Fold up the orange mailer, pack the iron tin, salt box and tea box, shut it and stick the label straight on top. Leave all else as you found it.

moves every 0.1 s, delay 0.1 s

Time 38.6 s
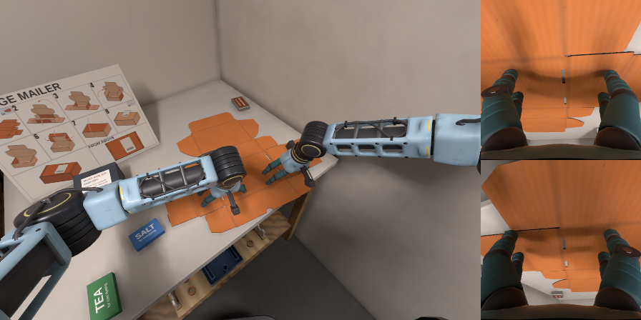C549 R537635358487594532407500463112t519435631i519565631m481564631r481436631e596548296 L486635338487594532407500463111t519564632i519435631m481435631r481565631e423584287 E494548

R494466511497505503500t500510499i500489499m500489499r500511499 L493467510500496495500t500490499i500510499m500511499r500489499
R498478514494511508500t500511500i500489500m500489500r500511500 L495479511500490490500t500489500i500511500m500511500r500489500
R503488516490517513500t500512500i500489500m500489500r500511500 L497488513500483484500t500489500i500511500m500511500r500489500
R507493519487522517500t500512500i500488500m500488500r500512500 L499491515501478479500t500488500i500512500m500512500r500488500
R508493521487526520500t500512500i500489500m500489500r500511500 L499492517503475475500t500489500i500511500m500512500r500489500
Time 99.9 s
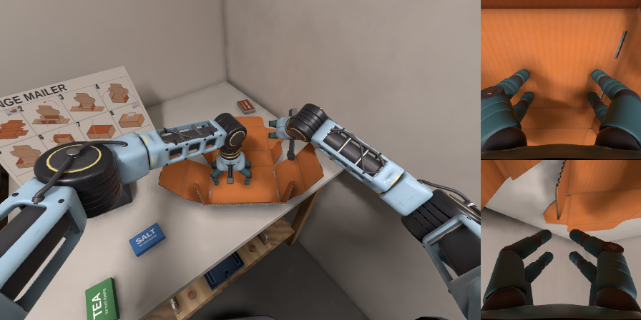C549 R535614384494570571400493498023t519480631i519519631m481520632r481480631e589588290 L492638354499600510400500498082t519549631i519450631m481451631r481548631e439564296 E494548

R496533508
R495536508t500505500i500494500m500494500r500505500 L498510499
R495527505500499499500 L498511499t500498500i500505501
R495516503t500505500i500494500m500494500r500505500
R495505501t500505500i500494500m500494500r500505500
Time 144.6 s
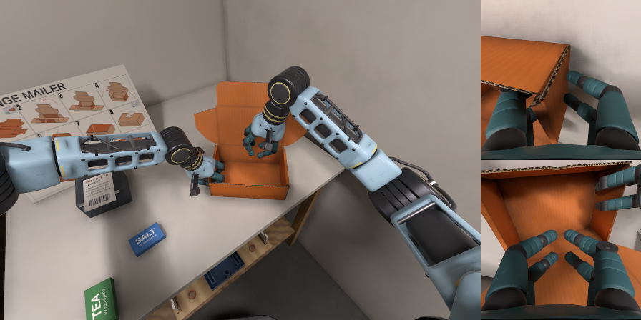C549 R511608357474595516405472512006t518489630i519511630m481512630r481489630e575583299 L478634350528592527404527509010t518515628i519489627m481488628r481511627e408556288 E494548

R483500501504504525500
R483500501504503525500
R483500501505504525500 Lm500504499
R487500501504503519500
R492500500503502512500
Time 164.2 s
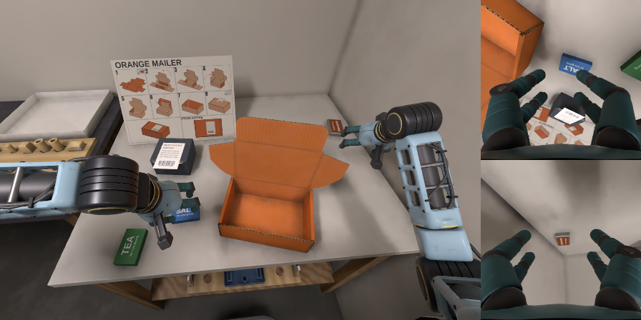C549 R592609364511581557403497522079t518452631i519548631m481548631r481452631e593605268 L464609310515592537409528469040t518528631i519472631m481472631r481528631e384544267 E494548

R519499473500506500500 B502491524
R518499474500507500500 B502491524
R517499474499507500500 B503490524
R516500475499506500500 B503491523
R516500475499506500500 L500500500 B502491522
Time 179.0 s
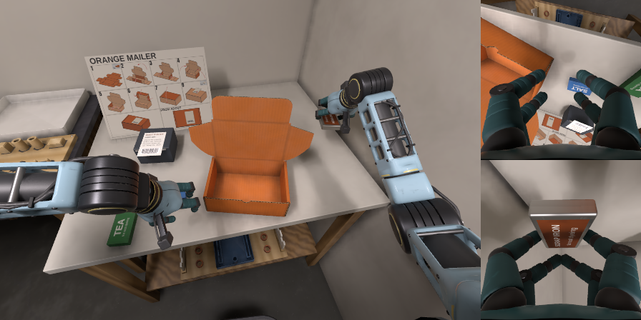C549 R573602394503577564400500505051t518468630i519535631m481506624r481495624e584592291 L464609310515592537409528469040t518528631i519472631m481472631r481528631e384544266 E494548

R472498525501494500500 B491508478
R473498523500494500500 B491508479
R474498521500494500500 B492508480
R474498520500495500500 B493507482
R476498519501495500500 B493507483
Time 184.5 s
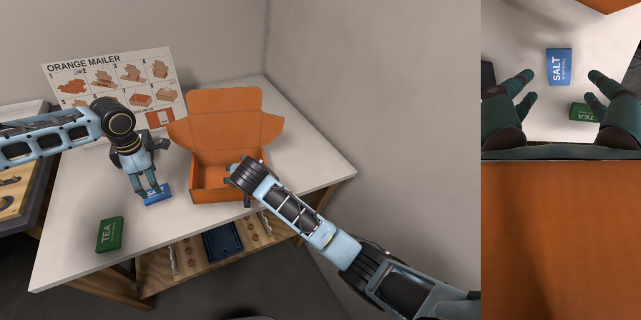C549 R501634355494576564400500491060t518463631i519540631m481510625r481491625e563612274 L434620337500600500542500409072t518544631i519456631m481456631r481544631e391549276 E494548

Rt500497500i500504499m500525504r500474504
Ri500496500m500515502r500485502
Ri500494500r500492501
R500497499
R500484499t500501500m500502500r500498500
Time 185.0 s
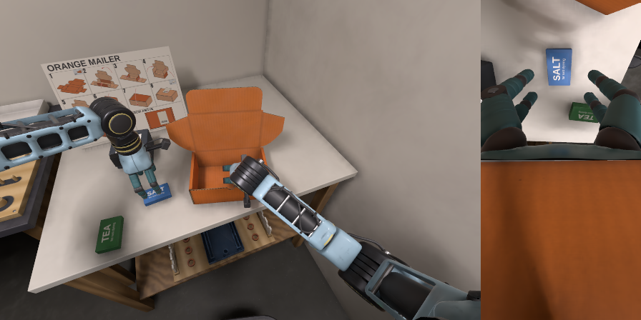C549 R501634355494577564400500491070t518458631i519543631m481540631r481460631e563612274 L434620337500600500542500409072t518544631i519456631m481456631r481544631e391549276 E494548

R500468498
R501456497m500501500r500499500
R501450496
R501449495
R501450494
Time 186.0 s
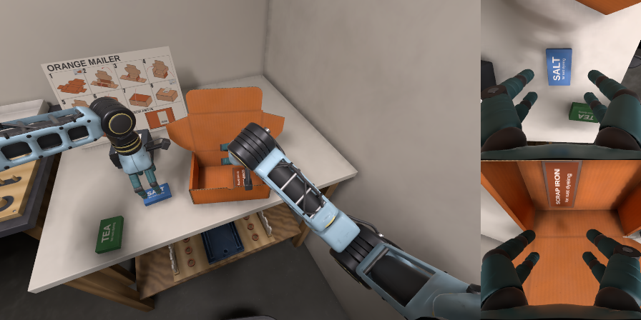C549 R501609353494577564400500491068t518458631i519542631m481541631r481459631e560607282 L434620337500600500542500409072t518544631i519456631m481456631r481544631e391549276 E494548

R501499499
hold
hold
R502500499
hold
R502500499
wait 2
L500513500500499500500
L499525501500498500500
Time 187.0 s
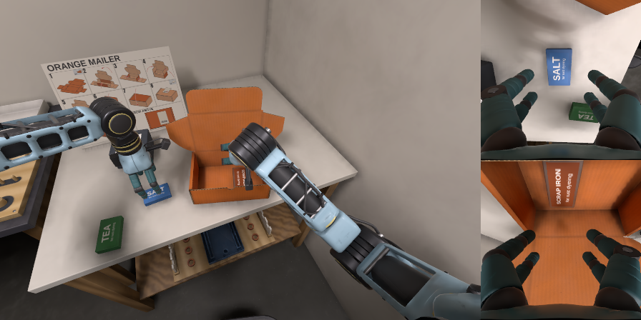C549 R502609353494577564400500491068t518458631i519542631m481541631r481459631e560607282 L434620337500600500542500409072t518544631i519456631m481456631r481544631e391549275 E494548

L499534501
L499535501
L500534500
L500530499
L500521499
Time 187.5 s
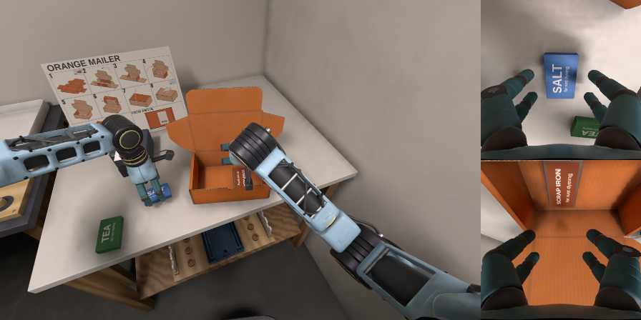C549 R502609352494577564400500491068t518458631i519542631m481541631r481459631e560607282 L434633338500600500543499410072t518544631i519456631m481456631r481544631e392554277 E494548

hold
hold
Lt500494500i500505500m500506500r500494500
hold
Lt500494500r500494500
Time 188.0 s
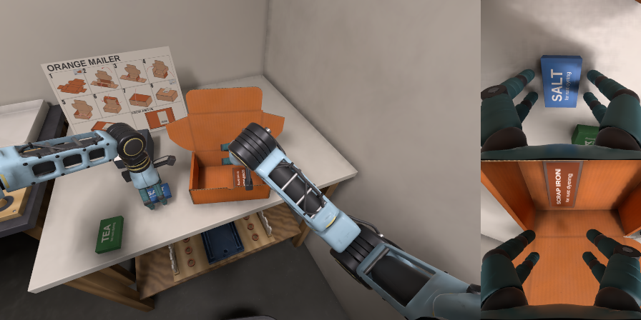C549 R502609353494577564400500491068t518458631i519542631m481541631r481459631e560607282 L433637338500600500543500410067t518541631i519458631m481459631r481541631e393557278 E494548

Lt500495500i500505500m500505500r500495500
Lt500495500i500505500m500505500r500495500
Lt500495500i500505500m500505500r500495500
Lt500495500i500505500m500505500r500495500
Lt500495500i500505500m500505500r500495500
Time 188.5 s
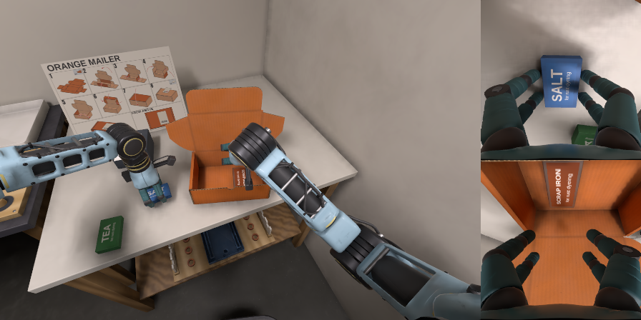C549 R502609353494577564400500491068t518458631i519542631m481541631r481459631e560607282 L433637338500600500543500410052t518533631i519465631m481466631r481534631e393557278 E494548

Lt500495500i500505500m500505500r500495500
Lt500501500i500505500m500499500r500495500
Lt500491498i500516497m500515497r500485497
Lt500480494i500531490m500532490r500470490
Lt500471489i500542481m500543481r500459481
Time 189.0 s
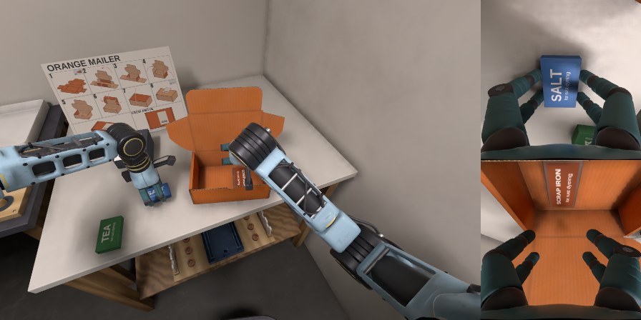C549 R502609353494577564400500491068t518458631i519542631m481541631r481459631e560607282 L433637338500600500543500410045t518530631i519469631m481469631r481530631e393557278 E494548

Lt500472490
L501498499
L501490499r500461482
L501481499
L501473499e498488499
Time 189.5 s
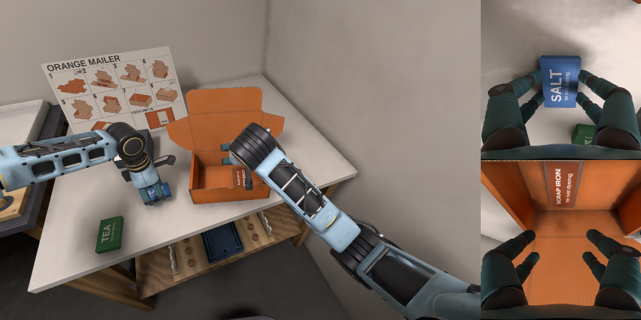C549 R502609352494577564400500491068t518458631i519542631m481541631r481459631e560607282 L434636338500600500543500410043t518529630i519469631m481469631r481529631e393556277 E494548

L501471499e497487498
L501478499e500489499
L501487499
hold
hold
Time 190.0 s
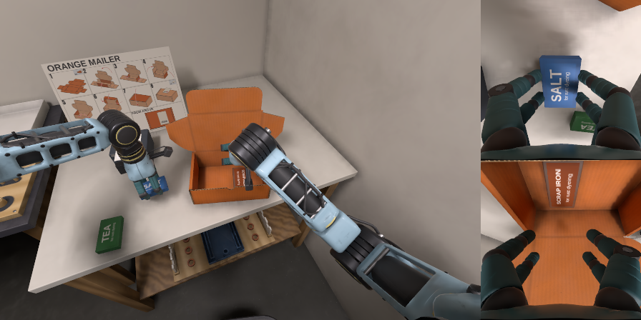C549 R502610353494577564400500491068t518458631i519542631m481541631r481459631e560607282 L433628338500600500543500410043t518529630i519469631m481469631r481529631e392552277 E494548

hold
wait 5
R513499498499502501500t500505500i500496500m500496500r500504500 L501485499
R526498498497503502500 L503471499
R543497497494506504500i500496500 L513457502500502500500
R554497497492508505500t500506499i500491499m500491499r500509499 L526453504500506500500
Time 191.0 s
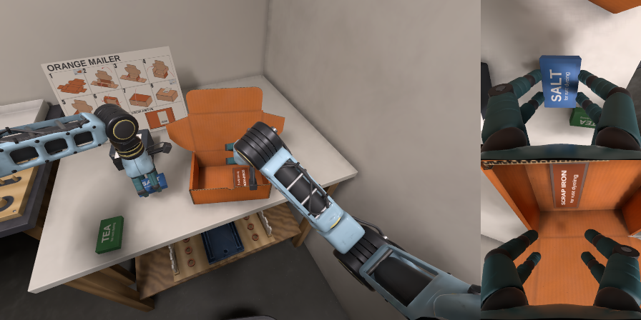C549 R506609352494578563400499493061t518462631i519539631m481538631r481462631e562607281 L434623338501600500543500410043t518529630i519469631m481469631r481529631e392551276 E494548

R562497497491509505500t500500501i500498500m500499500r500501500 L544462509500510501500
R565498497490509505500t500499500e525503489 L559476512500514501500e537490530
R566497497490509505500 L568489514500516500500e546494534
R564497497490510506500t500499500 L573495515500517500500
R558497496491509505500 L573497515500518500500
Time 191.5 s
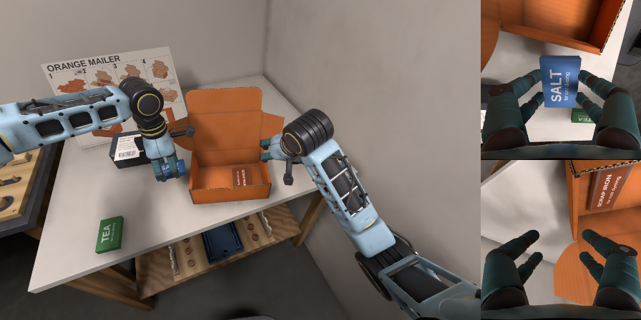C549 R529608351494584553401491505057t518463631i519536631m481536631r481464631e572609277 L453612342500600500529500404043t518529630i519469631m481469631r481529631e401546284 E494548

R548497497493508504500 L571501515500517500500
R532499497 L556516514501514499500
L538532513501509499500
L520542509501505499500
L507544505e517521505
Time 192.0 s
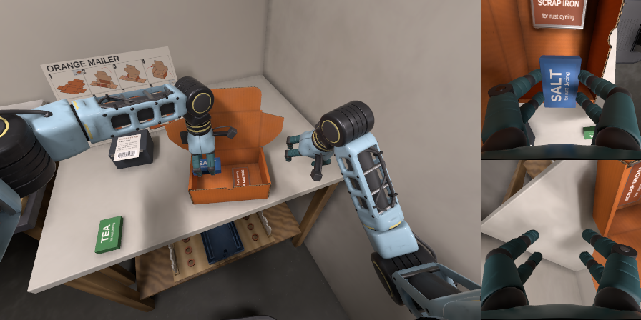C549 R544608350494588547402486513058t518463631i519537631m481537631r481463631e577609274 L475617348500600499510499401043t518529630i519469631m481469631r481529631e421549294 E494548

L501542502
L499539500
L499535499
L499529499
L499519499
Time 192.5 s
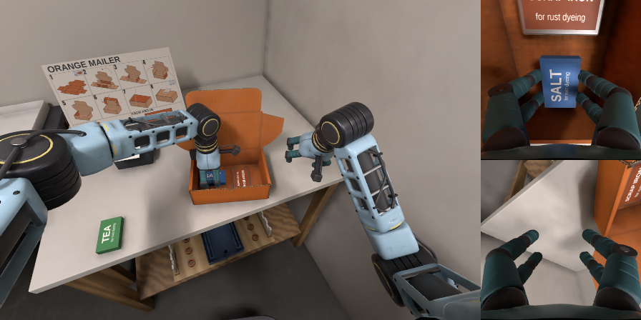C549 R544609350495588547402487514058t518463631i519537631m481537631r481463631e578609274 L477634349500600499509499400043t518529630i519469631m481469631r481529631e426558295 E494548

Lt500480494i500532488m500533488r500469488
Lt500493499i500512498m500512498r500489498
Lt500501500i500499500m500499500r500501500
Lt500503500i500497500m500497500r500503500
Lt500505500i500495500m500495500r500505500
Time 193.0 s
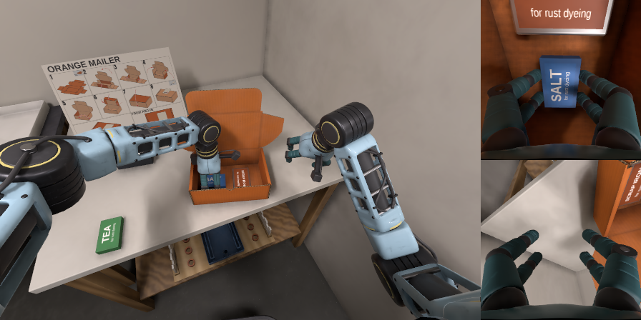C549 R544609350495588547402487514058t518463631i519537631m481537631r481463631e578609274 L477637349500600500509500400047t518531630i519467631m481467631r481531631e427561295 E494548

Lt500507500i500494500m500494500r500507500
Li500496500m500496500
Lt500503501m500498500r500503500
L500497499
L500484499
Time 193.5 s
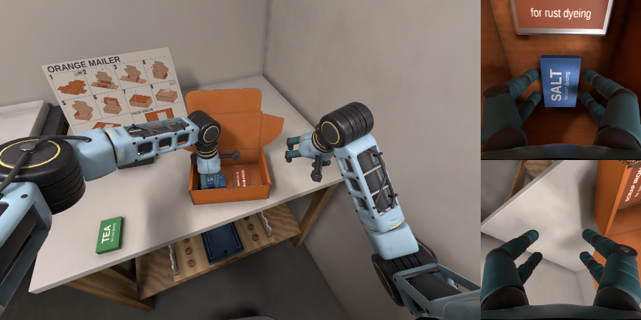C549 R544609350495588547402487514058t518463631i519537631m481537631r481463631e578609274 L477637349500600500509500400059t518538631i519462631m481462631r481537631e427561295 E494548

L500468498
L499456497e492476500
L499450496
L500448495
L500450494
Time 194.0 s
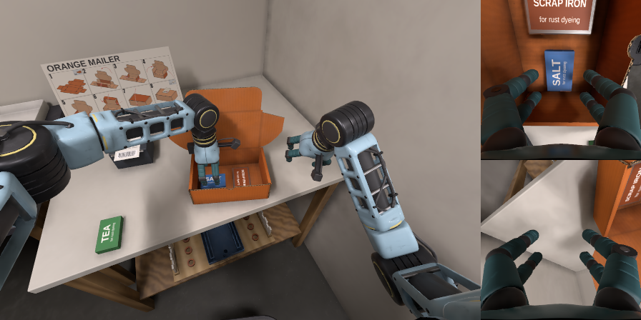C549 R544608350495588547402487514058t518463631i519537631m481537631r481463631e578609274 L477623349500600500509500400059t518538631i519462631m481462631r481537631e424554295 E494548

L500463494
hold
hold
hold
hold
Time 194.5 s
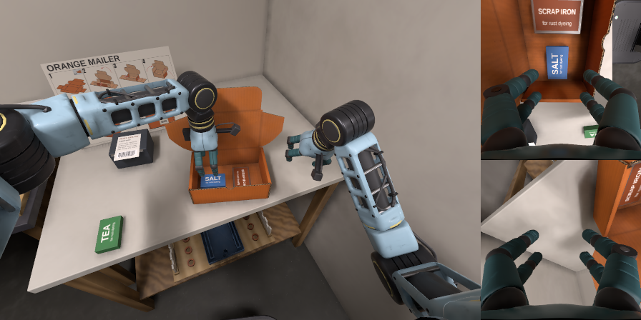C549 R544608350495588547402487514058t518463631i519537631m481537631r481463631e578609274 L477612347500600500509500400059t518538631i519462631m481462631r481537631e422548294 E494548

hold
hold
R499499499
L498500499
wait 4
L488499491500507500500t500509500i500491500m500491500r500509500
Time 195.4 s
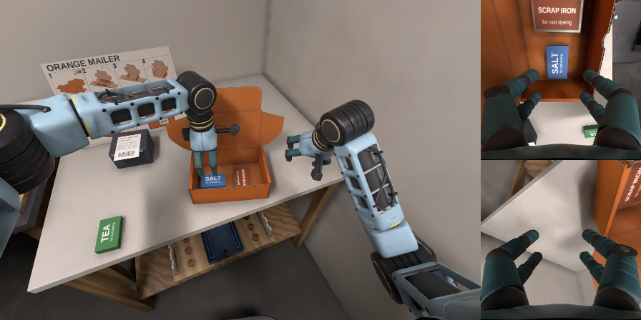C549 R544608350495588547402487514058t518463631i519537631m481537631r481463631e578609275 L476612347500600500509500400059t518538631i519462631m481462631r481537631e422548294 E494548

L475499483500515500500
L459498472500525500500e455494482
R498499498 L447498465500532500500
L440497461500536500500r500502500
L437497459500538500500
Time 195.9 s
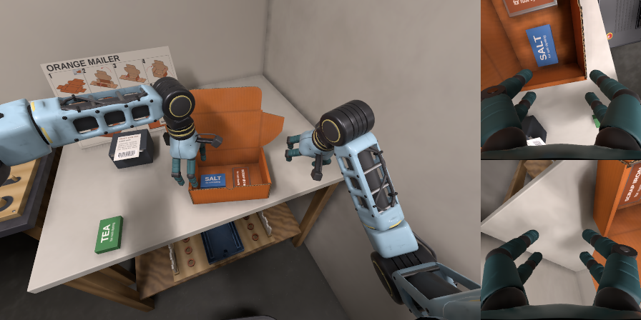C549 R544608350495588547402487514058t518463631i519537631m481537631r481463631e578609274 L464612339500600501483501402076t518547631i519454631m481454631r481546631e410546289 E494548

L437498458499539500500
L437498458499539501500
L437498458499539501500e453502447
L437498457499539501500e457502442
L436498457499539501500e463504440
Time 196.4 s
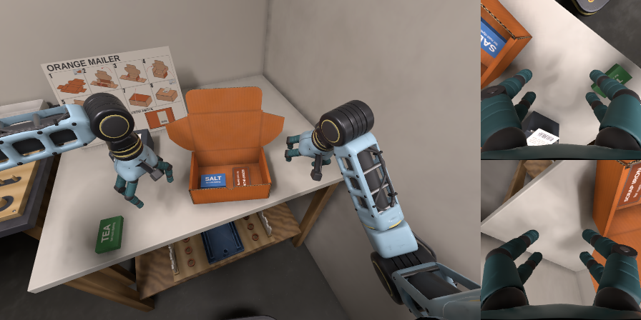C549 R544608350495588547402487514058t518463631i519537631m481537631r481463631e578609275 L439611324501600501435502424077t518547631i519453631m481454631r481546631e387547271 E494548

L437499458499539501500
L439503459499538501500
R501500499 L444510462499535501500
L459522472499525501500
L476530483499515501500
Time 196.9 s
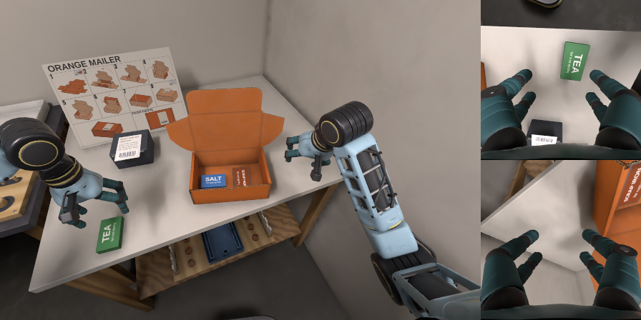C549 R544608350495588547402487514058t518463631i519537631m481537631r481463631e578609275 L416613309501600501406501465077t518547631i519453631m481454631r481546631e374550246 E494548

L490526493
L497516498
L500506499
hold
hold
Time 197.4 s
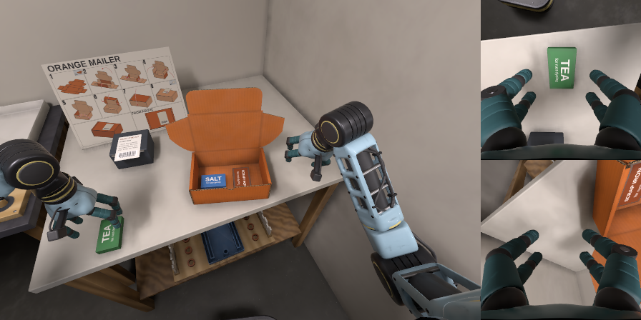C549 R544608350495588547402487514058t518463631i519537631m481537631r481463631e578609274 L411621306500600500404500474077t518547631i519453631m481454631r481546631e373553241 E494548

hold
hold
hold
L502499500
hold
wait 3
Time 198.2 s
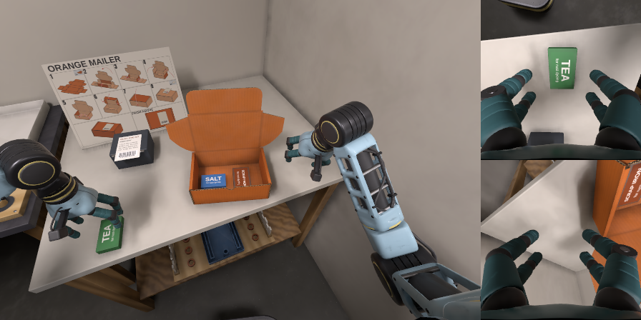C549 R544608350495588547402487514058t518463631i519537631m481537631r481463631e578609274 L412621306500600500404500473077t518547631i519453631m481454631r481546631e373553241 E494548

L500512499
L498525499
L498534499
L499535500
L499533500
L500530499
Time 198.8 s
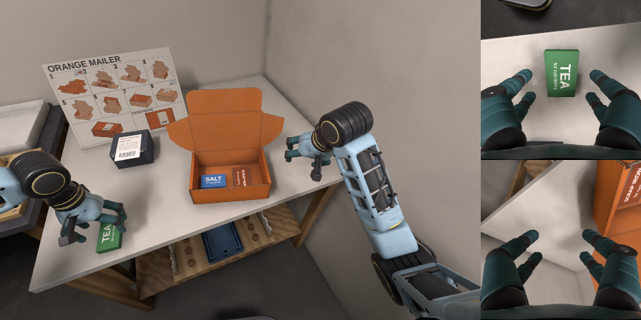C549 R544608350495588547402487514058t518463631i519537631m481537631r481463631e578609274 L411630306500600500404500473077t518547631i519453631m481454631r481546631e373555243 E494548

L501521498
L501511499
hold
Lt500496500i500504500m500505500r500495500
hold
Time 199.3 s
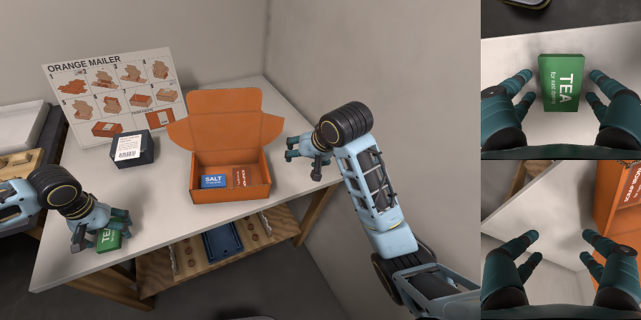C549 R544608350495588547402487514058t518463631i519537631m481537631r481463631e578609274 L411638306500600500404500473077t518547631i519453631m481454631r481546631e374556245 E494548

Lt500496500i500504500m500505500r500495500
Lt500496500i500504500m500505500r500495500
Lt500495500i500505500m500505500r500495500
Lm500505500r500495500
Lt500495500i500505500m500505500r500495500
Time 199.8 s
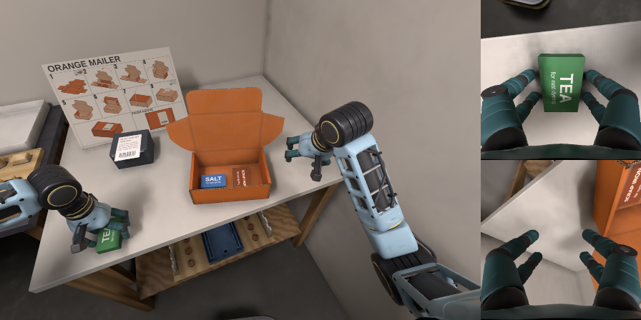C549 R544608350495588547402487514058t518463631i519537631m481537631r481463631e578609274 L411638306500600500404500473065t518540631i519459631m481461631r481539631e374556244 E494548

Lt500495500i500505500m500505500r500495500
Lt500495500i500505500m500505500r500495500
Lt500495500i500505500m500505500r500495500
Lt500499500i500505500m500500499r500501500
Lt500495499i500508499m500508499r500492499
Lt500484496i500524494m500525494r500475494
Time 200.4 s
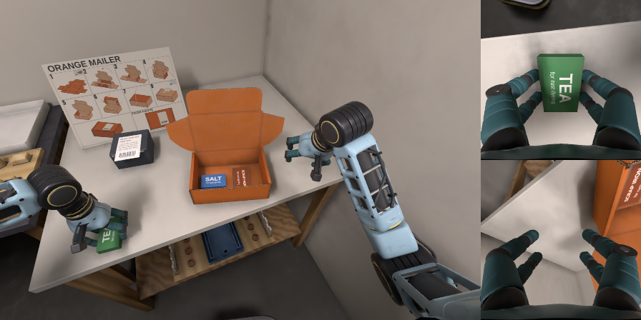C549 R544608350495588547402487514058t518463631i519537631m481537631r481463631e578609274 L411638306500600500404500473052t518534631i519466631m481465631r481535631e374556244 E494548

Lt500473492i500538486m500539486r500460486
Lt500472490i500542482m500542482r500458482
Lt500473491m500542482
L500498499
L500490499r500461483
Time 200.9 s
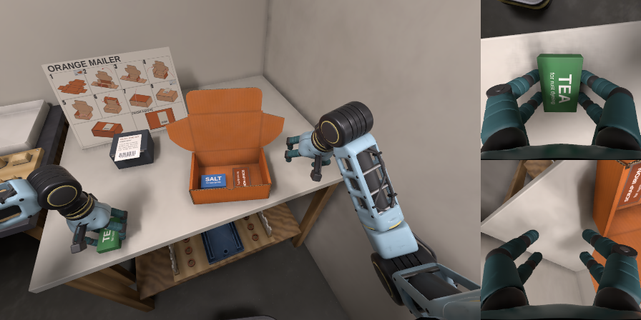C549 R544608350495588547402487514058t518463631i519537631m481537631r481463631e578609274 L411638306500600500404500473045t518530630i519468631m481468631r481530631e374556244 E494548

L500481499
L501473499
L501472499
L501479499
hold
